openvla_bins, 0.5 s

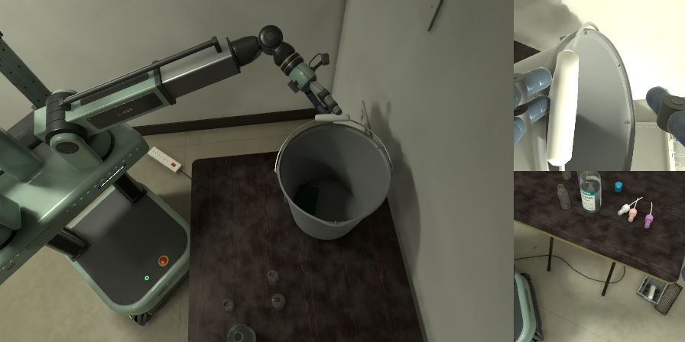R -357 487 608, 72 -6 69, 49 74 -46, 126, tips 0 -75 146, 12 74 147, -12 74 147. L 196 -150 905, 66 75 -4, -11 4 -99, 73, tips 0 45 145, 12 -44 147, -12 -45 146. Camera 1066, -8 -46 -89

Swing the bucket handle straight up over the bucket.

128 128 128 128 128 128 255 128 128 128 128 128 128 128 128 128 121 142 68 179 129 123 145 128 128 128 128 128 128 128 129 128
